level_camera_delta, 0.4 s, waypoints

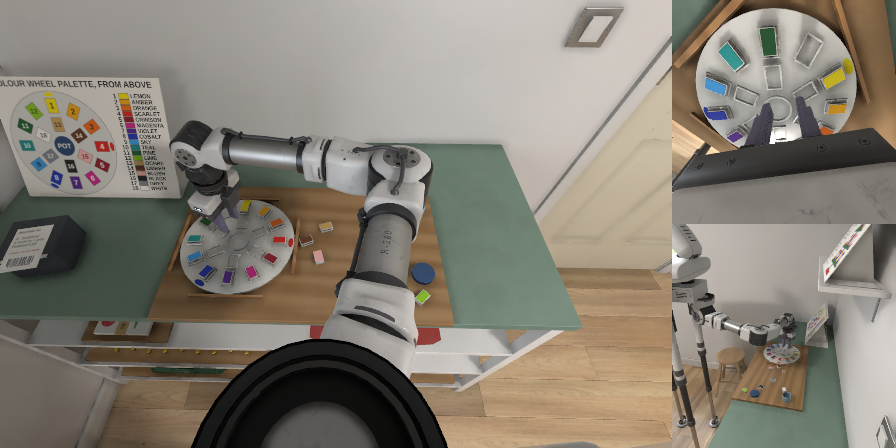R -251 594 456, -1 100 1, 37 -1 93, 33. Base. Head -7 53. Camera 668, 0 80 60, 100 0 0

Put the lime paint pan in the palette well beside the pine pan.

R643500445499460499500 B500500500
